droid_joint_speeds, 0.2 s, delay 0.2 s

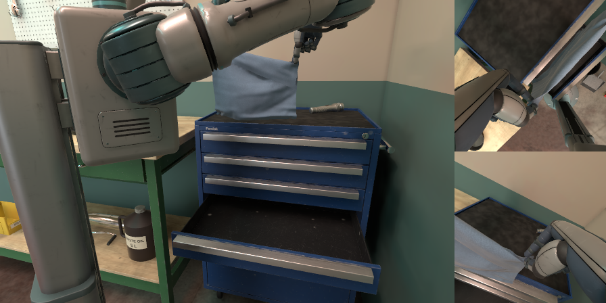R joints 110 20 91 73 -52 -68 35, 590 102 625, -11 25 -96, 74 67 10, 0, tips 11 42 121, 18 54 120, 7 33 70, -8 28 64, -17 31 56. L joints 167 -11 -31 91 57 -117 46, 402 280 672, -60 -46 -66, -52 -40 75, 0, tips 16 -44 120, 17 -58 122, 7 -33 70, -8 -29 64, -17 -31 56. Torso joints 833. Camera -15 -597 606, 43 85 -30, 89 -46 -2

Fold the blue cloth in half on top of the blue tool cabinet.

[-0.16, -0.17, -0.14, -0.09, -0.37, 0.51, -0.06, 1.00, 0.000, 0.000, 0.000, 0.000, 0.000, 0.000, 0.000, 0.000, 0.000, 0.000, 0.000, 0.000, 0.000, 0.000, 0.000, -0.18, -0.06, -0.16, 0.10, -0.21, 0.68, -0.43, 1.00, 0.000, 0.000, 0.000, 0.000, 0.000, 0.000, 0.000, 0.000, 0.000, 0.000, 0.000, 0.000, 0.000, 0.000, 0.000, 0.002]
